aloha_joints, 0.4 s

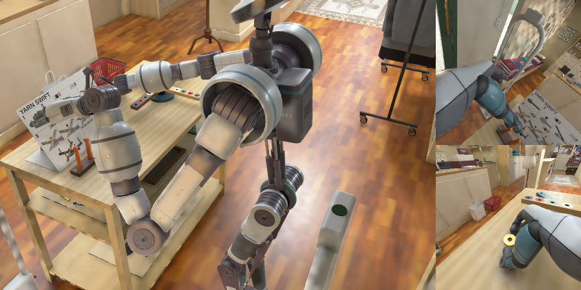R joints 70 22 -77 48 17 -61 132, 977 -277 2, 53 13 -84, 28 -96 3, 28, tips 24 25 133, 25 92 135, 8 54 93. L joints 27 31 6 136 18 -97 95, 620 341 382, 70 -44 -57, -47 -88 10, 119, tips 21 14 152, 30 -130 154, 6 -130 154. Torso joints 561. Base. Camera -439 1159 1182, 38 -70 -61, -88 -48 1
[0.478, 0.544, 0.110, 2.380, 0.317, -1.690, 1.664, 1.00, 0.021, 0.014, 0.152, 0.030, -0.130, 0.154, 0.006, -0.130, 0.154, 1.230, 0.381, -1.343, 0.841, 0.301, -1.066, 2.296, 0.23, 0.024, 0.025, 0.133, 0.025, 0.092, 0.135, 0.008, 0.054, 0.093, 0.561, 0.000, 0.000, 0.000]

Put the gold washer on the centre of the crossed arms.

[0.479, 0.544, 0.110, 2.379, 0.318, -1.689, 1.664, 1.00, 0.021, 0.013, 0.152, 0.030, -0.130, 0.154, 0.006, -0.130, 0.154, 1.229, 0.367, -1.342, 0.814, 0.295, -1.052, 2.297, 0.23, 0.025, 0.025, 0.133, 0.025, 0.091, 0.134, 0.008, 0.054, 0.093, 0.561, 0.000, 0.000, 0.000]
